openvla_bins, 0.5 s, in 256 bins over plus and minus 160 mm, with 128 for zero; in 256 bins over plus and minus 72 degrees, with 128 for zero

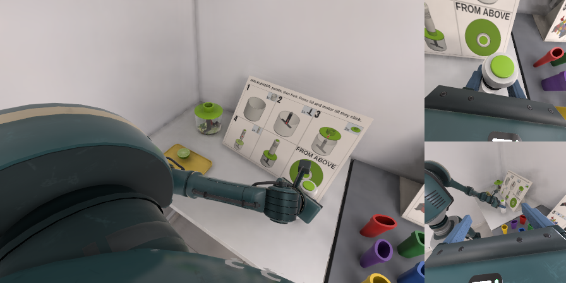R 436 166 48, -50 -33 80, 84 -41 36, 110. L 260 156 550, 59 15 79, 63 52 -57, 47. Base. Head 48 43. Camera 583, 0 -74 -68

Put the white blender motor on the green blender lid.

128 128 128 128 128 128 255 123 109 120 128 127 127 86 128 128 128 128 128
